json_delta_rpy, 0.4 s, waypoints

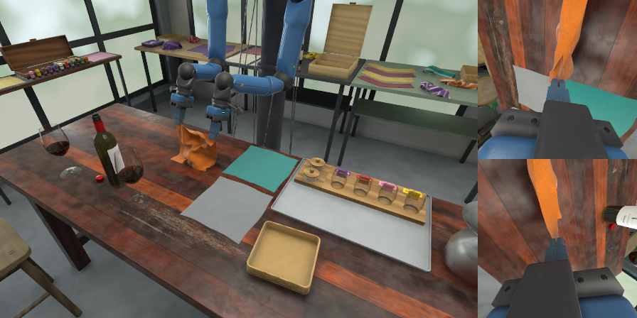R 514 -107 154, 40 0 -92, 92 0 40, 2. L 515 100 152, 40 0 -92, -92 0 -40, 2. Base. Camera 1207 756 724, -64 -49 -59, -60 80 -1

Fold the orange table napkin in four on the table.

{"right": {"position": {"x": -28.6, "y": -0.1, "z": -27.1}, "rotation": {"roll": 0.0, "pitch": -1.9, "yaw": 0.0}, "grip": 0.03}, "left": {"position": {"x": -29.5, "y": -0.3, "z": -27.3}, "rotation": {"roll": -0.2, "pitch": -1.9, "yaw": 0.0}, "grip": 0.04}, "base": {"forward": 0.8, "left": 0.4, "turn_left": 0.0}}
